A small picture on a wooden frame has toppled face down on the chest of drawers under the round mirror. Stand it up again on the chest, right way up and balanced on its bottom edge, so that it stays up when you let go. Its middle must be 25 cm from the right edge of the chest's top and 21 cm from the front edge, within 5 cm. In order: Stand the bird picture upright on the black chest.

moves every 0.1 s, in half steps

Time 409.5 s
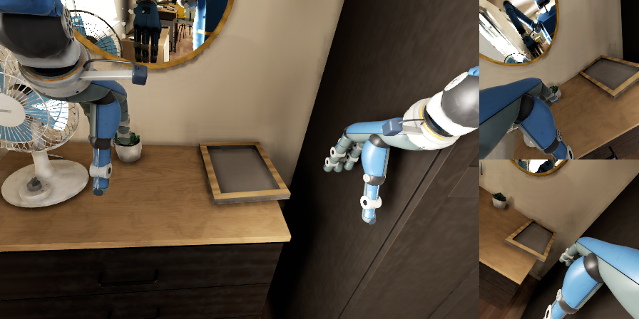C533 R580594379500600500484500599153t526483696i537667699m507668700r478668694e621439290 L444586373500600500515500401154t526517696i537333698m507332700r478331694e459443262

R504498497 L504496497
L504496500
L511498505502502501500
L523500517504504500500
L540502532507506499500
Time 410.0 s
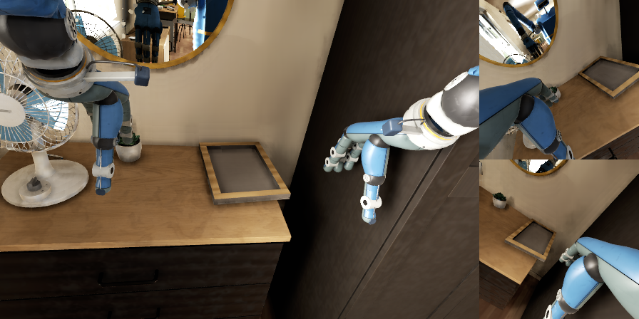C533 R580594379500600500484500599153t526483696i537667699m507668700r478668694e620439290 L446587374500600501514501401154t526517696i537333698m507332700r478331694e459443262

L559506548511508496500
L579508563515512496500
L595510576518514495500
L609512584521514497500e495550562
L622514593524512496500
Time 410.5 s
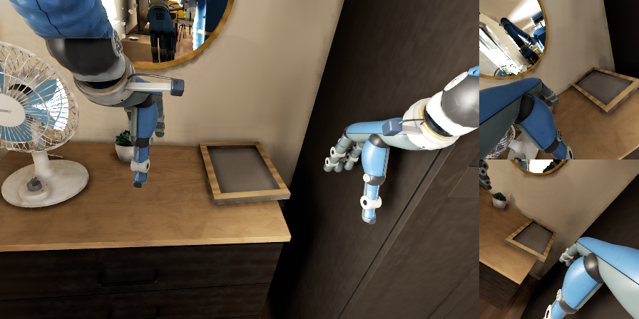C533 R580594380500600500484500599153t526483696i537667699m507668700r478668694e620439290 L462589388503599510506510401154t526517696i537333698m507332700r478331694e460448270

L631514597527510495500e493566572
L641518599528510493500e488574576
L642520593528506493500e487582575
L640522588525504494500e485588575
R502498496 L637524580523498493500e485596575
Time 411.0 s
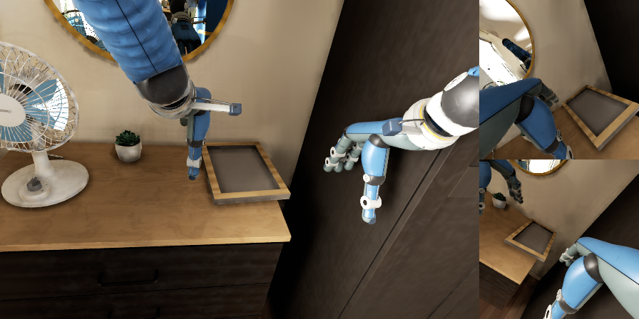C533 R580594379500600500484500599153t526483696i537667699m507668700r478668694e620439290 L488594408507596525502525403154t526517696i537333698m507332700r478331694e462459283

L630528567520494494500e485602575
L621534557515490496500e484606572
L613540542510488498500e485612570
L602548528504486497500e487612565
L591554514498484499500e489616561
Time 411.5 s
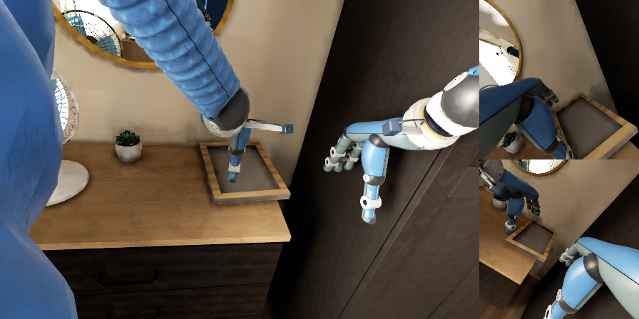C533 R580594379500600500484500599153t526483696i537667699m507668700r478668694e620439290 L511601419505595532511531406154t526517696i537333698m507332700r478331694e462475296

L580560498492484498500e492614556
L574564484487484500500e494610550
L566566472482486500500e499602544
L563564461478488501500e500596538
L557562454475490502500e504588533
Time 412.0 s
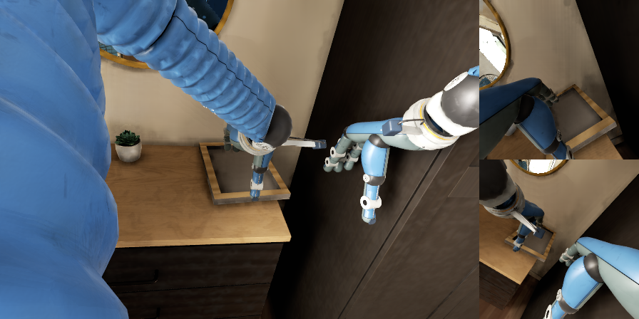C533 R580594379500600500484500599153t526483696i537667699m507668700r478668694e620439290 L524614415501598522521521405154t526517696i537333698m507332700r478331694e462493304

L551556449473492501500e504582529
L545550446473494501500e504574524
L540542448476496500500e504564520
L535534454478498499500e504554515
L527526462483498499500e507546514
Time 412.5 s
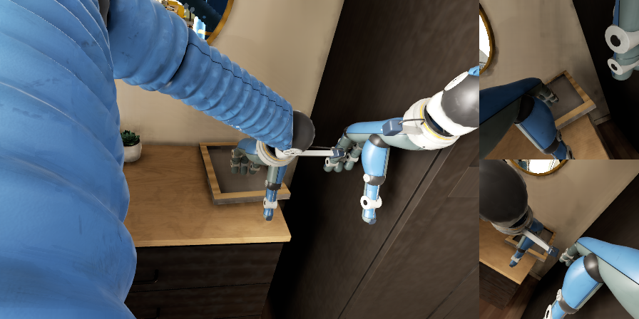C533 R580594379500600500484500599153t526483696i537667699m507668700r478668694e620439290 L532624405500600505526505403154t526517696i537333698m507332700r478331694e462505308

L520518472487500499500e504538511
L513508482491500500500
L507502490
hold
hold
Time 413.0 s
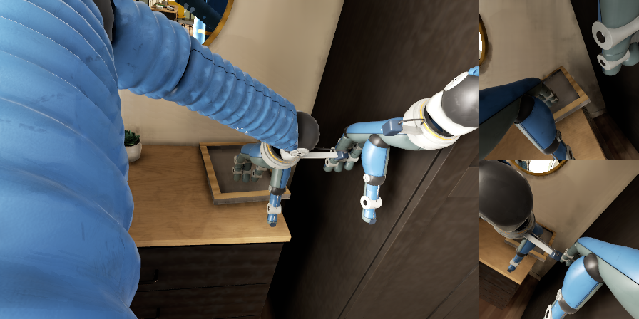C533 R580594379500600500484500599153t526483696i537667699m507668700r478668694e620439290 L534626402500600500526500403154t526517696i537333698m507332700r478331694e462508309

hold
hold
hold
L503494495
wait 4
L501508498
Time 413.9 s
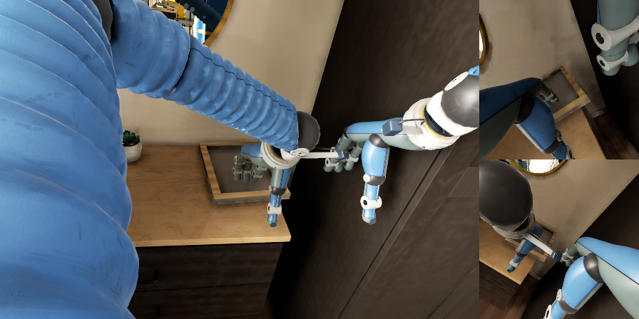C533 R580594379500600500484500599153t526483696i537667699m507668700r478668694e620439290 L534626401500600500526500403154t526517696i537333698m507332700r478331694e462508309

L501520498
L503534495
L504538491
L507530481
L506516472
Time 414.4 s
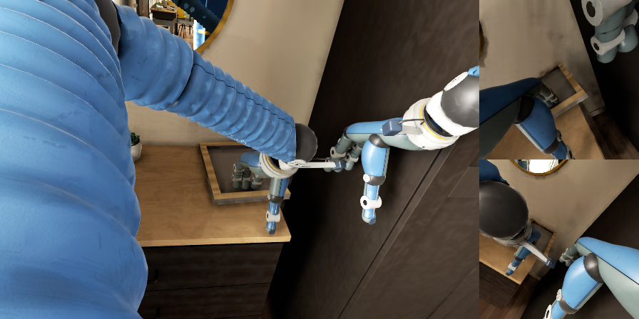C533 R580594379500600500484500599153t526483696i537667699m507668700r478668694e620439290 L534632400500600499526500403154t526517696i537333698m507332700r478331694e463511310

L504504458503502499500
L500500447503504499500
L496508434510508502500e468512487
L493516421517510506500
L491526412525510507500
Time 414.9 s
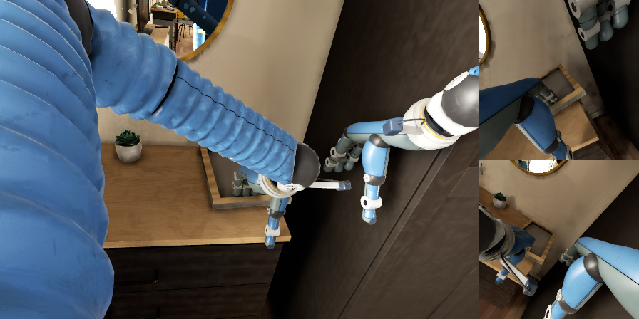C533 R580594379500600500484500599153t526483696i537667699m507668700r478668694e620439290 L533634390498600507522508403154t526517696i537332698m507331699r478331694e458511308

L491528405528510506500
L490530403528510506500m500501500e468548489
L490530403528510506500i500502501
L490532405528510506500
L491532405528508506500
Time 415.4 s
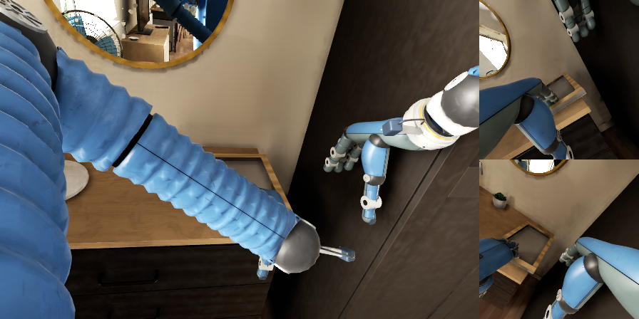C533 R580594379500600500484500599153t526483696i537667699m507668700r478668694e620439290 L531638375496596528515528405154t526517696i537332698m507332699r478331694e451520305

L492532410526508506500e490572498
L492532414527506504500e498576499
Re491510509 L493532421527506504500e502580501
L494534429529506505500
L495534440529504505500m500502501
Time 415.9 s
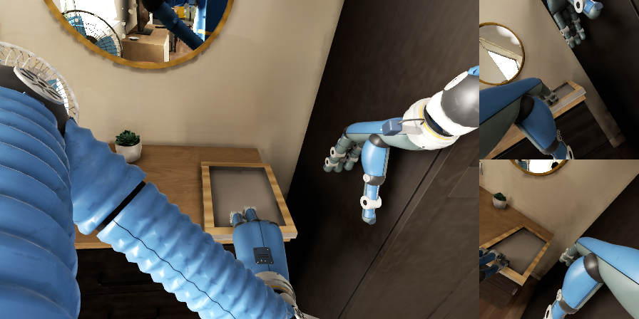C533 R580594379500600500484500599153t526483696i537667699m507668700r478668694e620439290 L529643359496586551509551414154t526517696i537331698m507331699r478331694e450534305

L495534449529504505500i499503501
L495532463529502505500i499504502
L497530474529502505500
L498520486524500505500i500506502m500504501
L501508494521498503500
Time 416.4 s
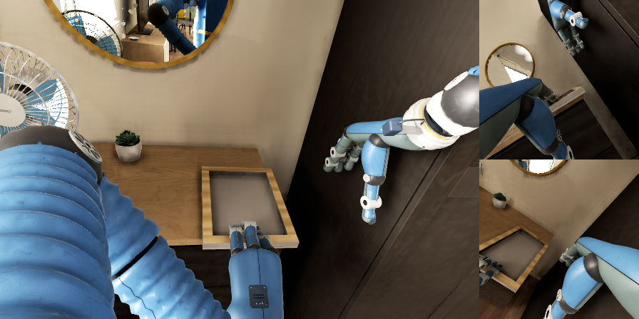C533 R580594379500600500484500599153t526483696i537667699m507668700r478668694e620439290 L528647355495573568506568427154t526517696i537332698m507331700r478331694e456549307

L500496500516498503500m500504500
L501488503514498502500i500504501
L501488503510500502500
L502490501i500498500m500498500
Li500494498
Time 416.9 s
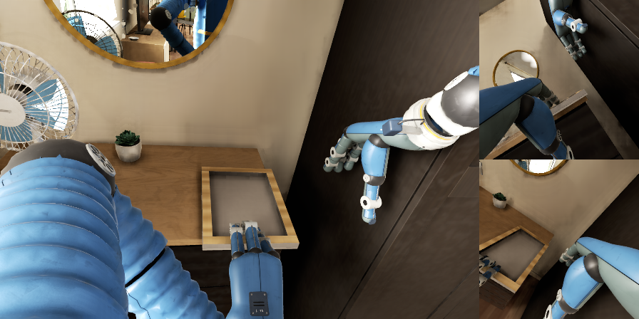C533 R580594379500600500484500599153t526483696i537667699m507668700r478668694e620439290 L528646355494567574506574433154t527518696i537339700m507334700r478331694e459553307

Li500493498m500498500
Li500496499
hold
L501498498502500501500t500496501i500508501m500504500r500504500
L502496501511500501500t500488502i500512501m500511500r500512500e500520496
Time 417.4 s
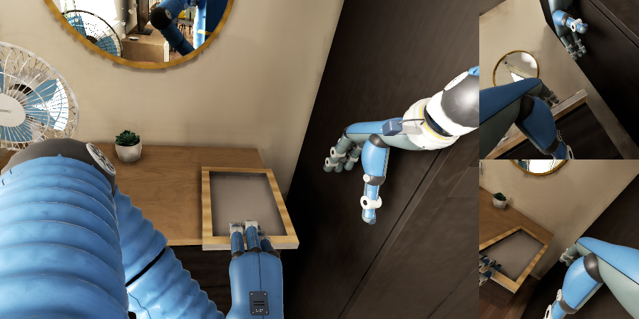C533 R580594379500600500484500599153t526483696i537667699m507668700r478668694e620439290 L528645355494567574506574433154t527517697i537337700m507333700r478332694e459553307

L502494505520500500500i500510500m500511500r500512500e497542488
L502492510528502502500t500486500i500506498m500511499r500512500e492560479
L499490511532502502500t500489500i500507499m500511500r500512500e489568473
L499492511534504503500t500490500i500511500m500512500r500512500e488570470
L501492512537504502500t500488500i500512500m500512500r500512500e492570470
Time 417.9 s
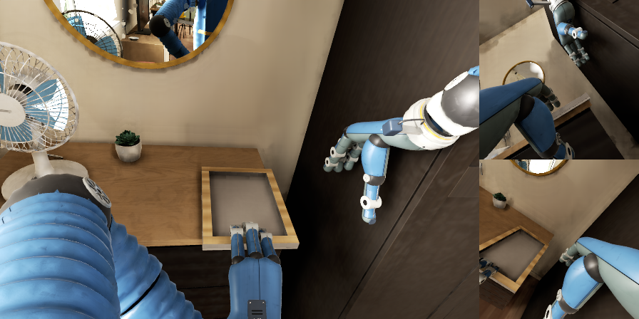C533 R580594379500600500484500599153t526483696i537667699m507668700r478668694e620439290 L528644358494552585504585448114t527496698i537356700m507355700r478355694e458563304

L502492514539504501500t500489500i500512500m500512500r500512500e490574464
L500490513539504501500t500490500i500511500m500512500r500512500e488576459
L500492513539504501500t500490500i500512500m500512500r500512500e485574456
L500492513537504502500t500491500i500512500m500512500r500512500e488572455
L500492513537506502500t500491500i500512500m500512500r500512500e493566459
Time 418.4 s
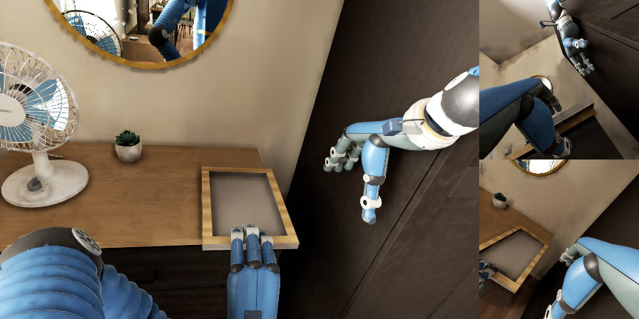C533 R580594379500600500484500599153t526483696i537667699m507668700r478668694e620439290 L528641362495529596502596471078t527479698i537375700m507374700r478375694e456578296

L500492513534506503500t500491500i500512500m500512500r500512500e498560462
L500492513532506502500t500491500i500512500m500512500r500512500e503554466
L499494511529504500500t500490500i500512500m500512500r500512500e506550469
L499494511526504501500t500490500i500513500m500512500r500512500e508544473
L500494509522502501500t500489500i500513500m500512500r500512500e508538477
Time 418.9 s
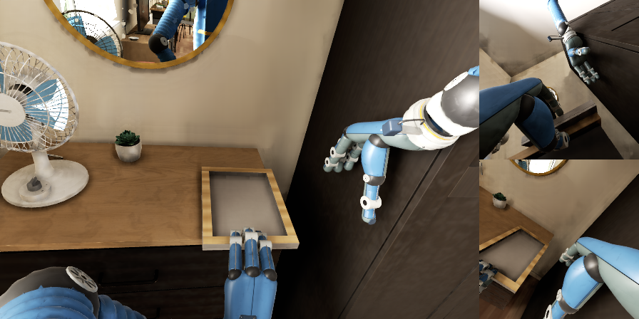C533 R580594379500600500484500599153t526483696i537667699m507668700r478668694e620439290 L528639365497508600501600492044t527464698i537395700m507394700r478394694e457589290

L501494507517502501500t500489500i500513500m500512500r500512500e509530482
L502494505513502501500t500488500i500506500m500512500r500511500
Lt499488500i500502500m500505500r500505500
Lt499488499m500500499r500500499
Lt500499499i500504499m500502499r500502499
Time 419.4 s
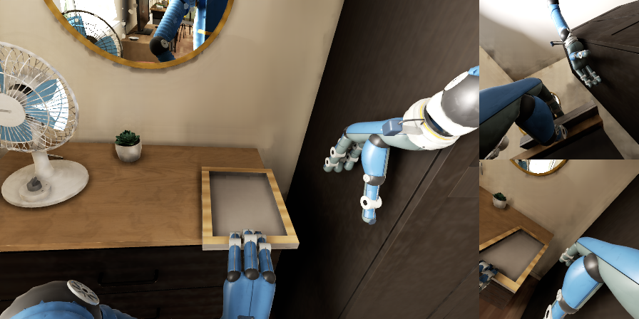C533 R580594379500600500484500599153t526483696i537667699m507668700r478668694e620439290 L528638366498500600500600500020t526449699i537403700m507403700r478403694e458592287

Lt501492497i500509497m500506498
Lt502484494i500514495m500509497r500503499
L503498499500500500500t502478493i500515495m500508497r500504499
hold
Lt502477493i499515495m501509497
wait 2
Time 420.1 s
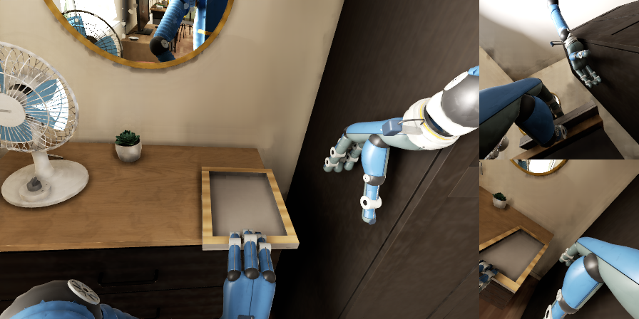C533 R580594379500600500484500599153t526483696i537667699m507668700r478668694e620439290 L528638366498500600499600500017t527449697i537406699m507406699r478406693e458592288

L503478499492500498500e473496487
L502456501484500497500e444482478
L501422507476500495500e415458473
L499392513468502494500e406426484
L498366523461502493500e401396493
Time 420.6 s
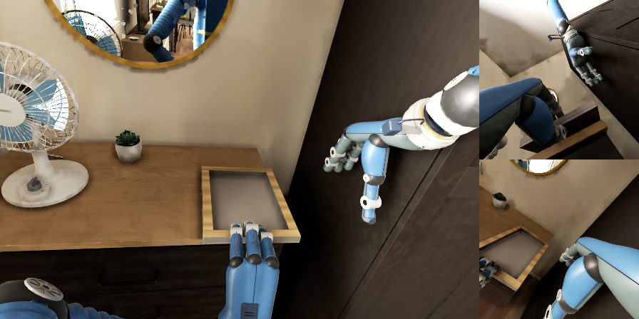C533 R580594379500600500484500599153t526483696i537667699m507668700r478668694e620439290 L528630367497512599501599488017t526450698i536407699m507406699r478406693e447587284

L498352532457502493500e405374500
L497344545455502492500e413362501
L496344551455502492500e424358502
L494346559455502492500e434356500
L492348565455502492500e444352498
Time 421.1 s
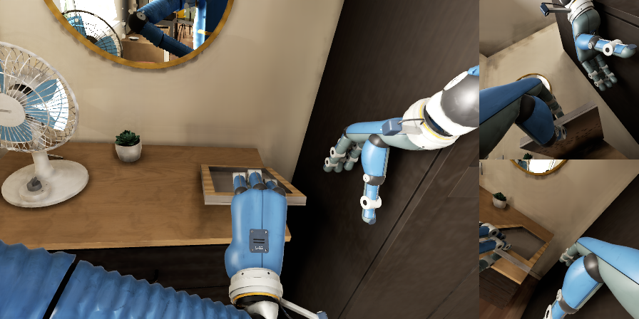C533 R580594379500600500484500599153t526483696i537667699m507668700r478668694e620439290 L526604376498544590505590456017t526450698i536407699m507407699r478406693e431561285

L484350568455502492500e448352489
L473354567455502492500
L458362562455502492500
L442368559455502492500
L427378556455500492500e458368447
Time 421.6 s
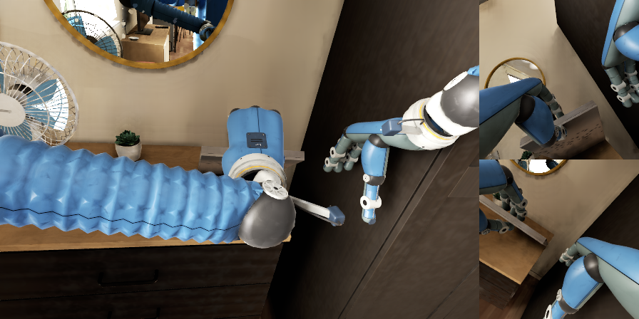C533 R580594379500600500484500599153t526483696i537667699m507668700r478668694e620439290 L520581389501572570508569429017t526450698i536407699m507406699r478406693e421531281

Re489510508 L414386557455500492500e465382444
L406398560455498492500e476396451
Re485512504 L402406562455498492500e489408462
L403416569455498492500
L403424576455498492500
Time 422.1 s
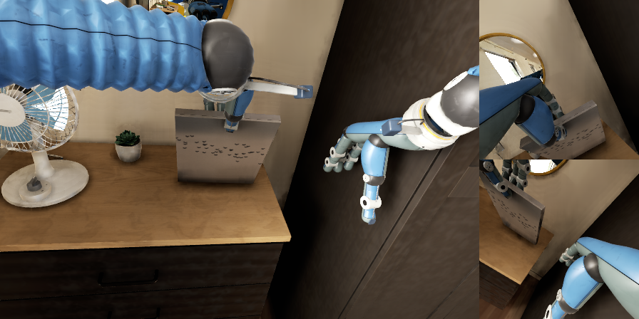C533 R580594379500600500484500599153t526483696i537667699m507668700r478668694e621439290 L504566398504590544510544411017t527450698i536407699m507406700r478406693e416509272

L409438585457498493500
L418452594459498494500e559458558
L435466596462498496500e572478578
L452478592469498496500
L470488579477498498500
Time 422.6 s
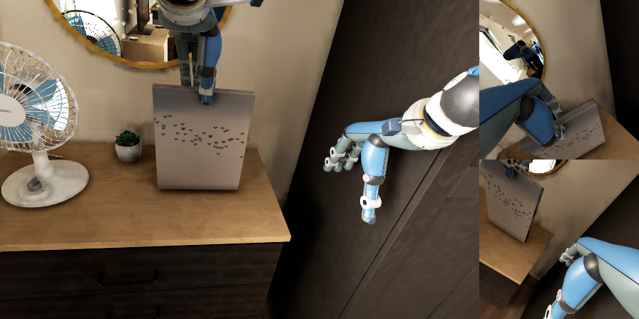C533 R580594379500600500484500599153t526483696i537667699m507668700r478668694e621439290 L488558414510599512510511401017t527449697i536406699m507407700r478407693e427499281

L484494563485496499500
L492494540493496501500
L497494521
hold
hold
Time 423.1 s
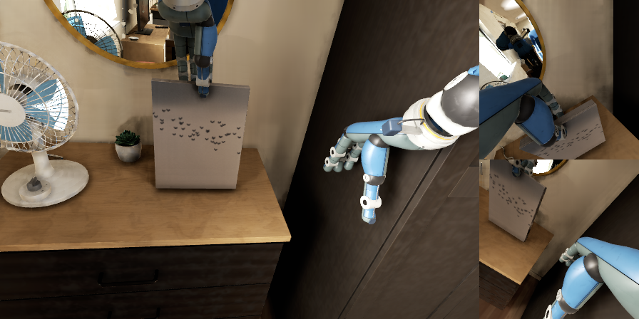C533 R580594379500600500484500599153t526483696i537667699m507668700r478668694e621439290 L485558424511599500511499401017t527449697i536406699m507407700r478407693e436499290

hold
hold
hold
hold
L504496497t501480494i500513496m500506497
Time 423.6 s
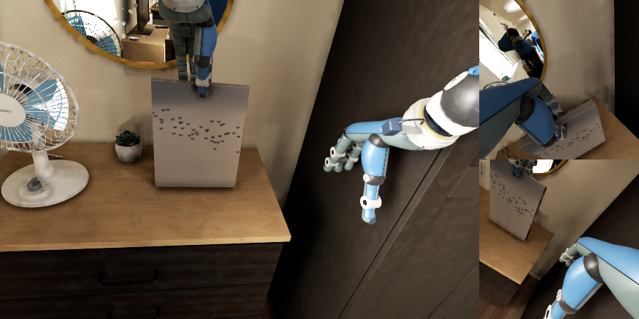C533 R580594379500600500484500599153t526483696i537667699m507668700r478668694e621439290 L485558424511599502511500401017t527449697i536406699m507407700r478407693e435499289

L504500497497500501500t500484496i500511497m500505498
R504498497 L501504498t500487496i500509497m500504498
L503506499t500489497i500508497r500501500
L503508499t500490498i500507498m500503499
L504508497t500491498
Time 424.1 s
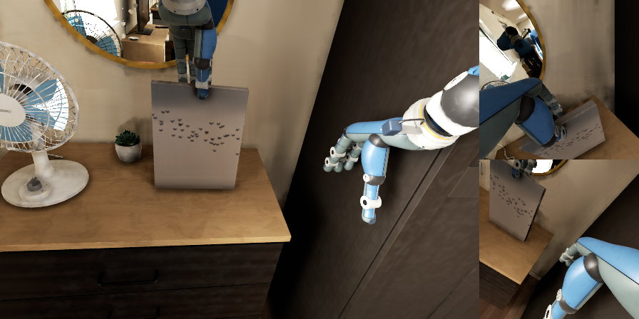C533 R580594379500600500484500599153t526483696i537667699m507668700r478668694e621439290 L485560424510599500511499401018t527450698i537406700m507407699r478407693e436499290

L502508496t500491498i500506499
L502494496t500492498
hold
R503498499
hold
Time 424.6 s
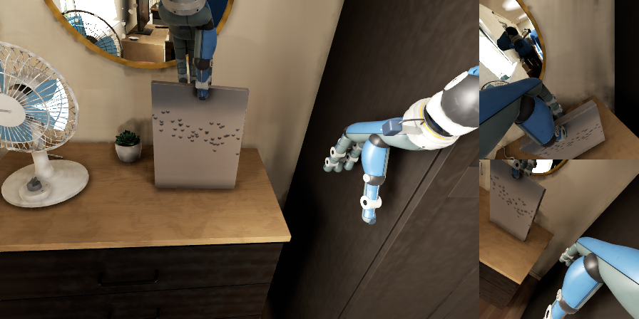C533 R580594379500600500484500599153t526483696i537667699m507668700r478668694e621439290 L485560424510599500511499401018t527451698i537406700m507407700r478407693e436499290

hold
hold
L503496495500500500500t500495499i500503499m500501500
Lt500499500i500501500r500501500
Lt500501500i500499500m500499500r500499500
L504498497t500502500i500497500m500497500r500497500
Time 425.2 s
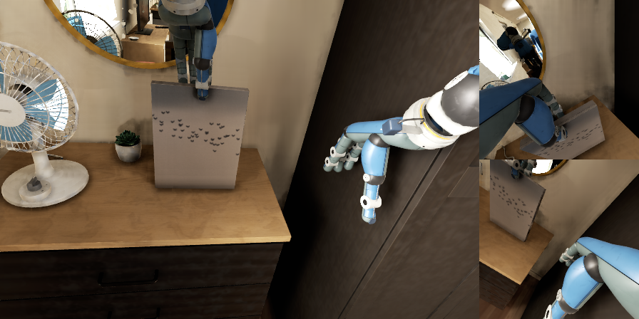C533 R580594379500600500484500599153t526483696i537667699m507668700r478668694e621439290 L485560424511599500511499401021t527452698i537406700m507406700r478407694e436499290

Lt500503500i500496500m500496500r500495500
Lt500506500i500491500m500491500r500491500
L504496497i500491500m500491500r500490500
Lt500502500
Lt500497500i500498500m500498500
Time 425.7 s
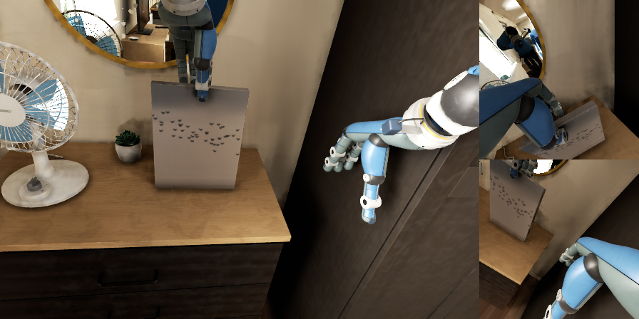C533 R580594379500600500484500599153t526483696i537667699m507668700r478668694e621439290 L485560424511599500511499401037t527458698i537395700m507395700r478395693e436499290

hold
hold
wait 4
L504496495
hold
hold
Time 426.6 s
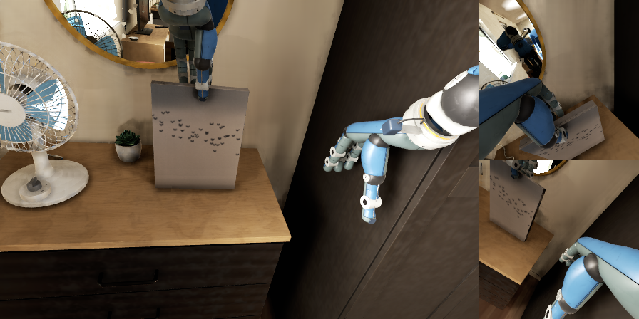C533 R580594379500600500484500599153t526483696i537667699m507668700r478668694e621439290 L485560424510599500511499401034t527455698i537395700m507395700r478395693e436499290

L504496497
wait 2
L504490497t499505500i500495500m500495500r500495500
L504482497t499514500i500487500m500486500r500486500
L504468497504500502500t500521500i500479500m500479500r500480500
L504456495506500501500t500518500i500483500m500483500
L504444495510500502500i500490499r500490500
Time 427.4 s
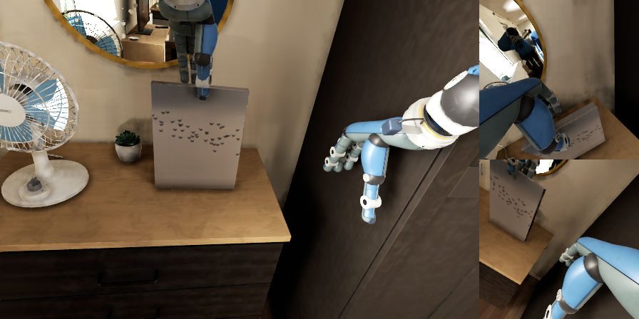C533 R580594380500600500484500599153t526483696i537667699m507668700r478668694e621439290 L485557424510599501511500401068t526472698i537378700m507378700r478378694e436498289

L503436493513500501500
L504430491513500501500
L505428485513500501500
L508432468513500501500
L512440446513500501500
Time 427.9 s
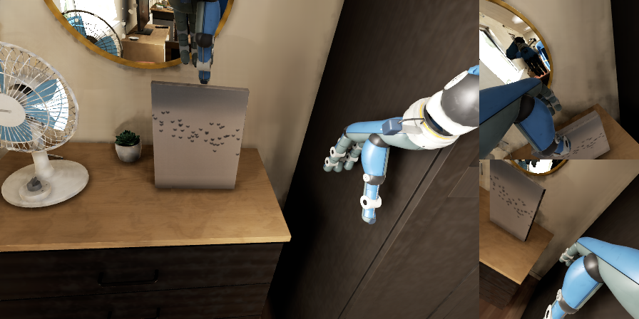C533 R580594379500600500484500599153t526483696i537667699m507668700r478668694e620439290 L485544423509599510512509401080t526478698i537372699m507372700r478371694e433493285

L515452416510500502500
L519464394508502502500e448496440
L519478383504502500500
L519490383502502501500
L519498398
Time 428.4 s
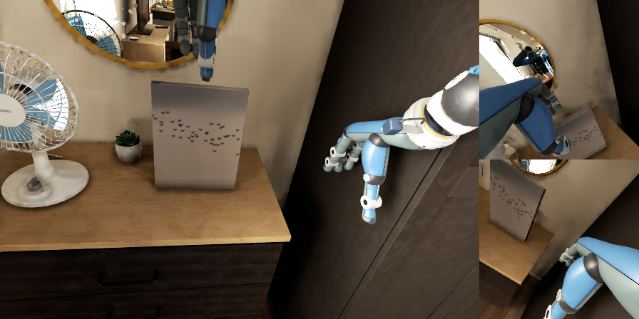C533 R580594379500600500484500599153t526483696i537667699m507668700r478668694e621439290 L488537404508598519512518402080t526478698i537372699m507372700r478371694e422491270

L516500419
L512500446
hold
hold
L504498495496500498500
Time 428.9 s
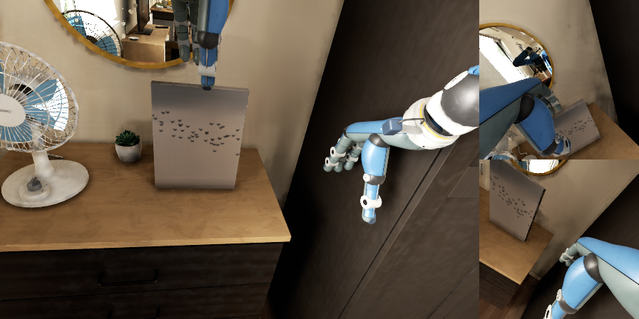C533 R580594380500600500484500599153t526483696i537667699m507668700r478668694e621439290 L490538394508598518511517402080t526478698i537372699m507372700r478371694e418491265

L504496497498500499500
L504496497
hold
hold
hold
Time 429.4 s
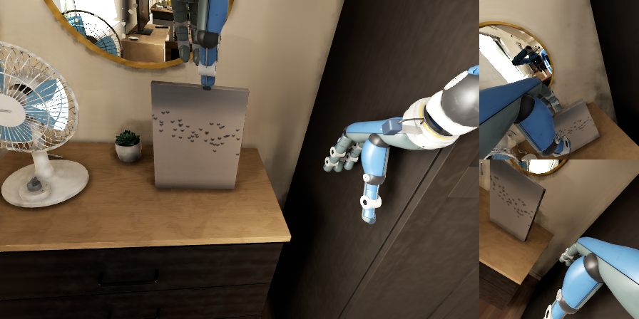C533 R580594379500600500484500599153t526483696i537667699m507668700r478668694e621439290 L490538394508598517511516402080t526478698i537372699m507372700r478371694e418490265

hold
hold
hold
hold
hold
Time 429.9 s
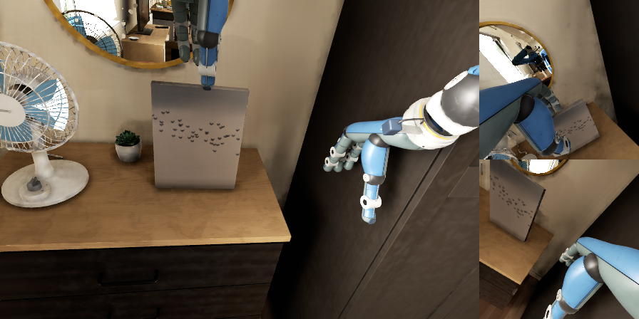C533 R580594379500600500484500599153t526483696i537667699m507668700r478668694e621439290 L490538394508598517511516402080t526478698i537372699m507372700r478371694e418490265

done
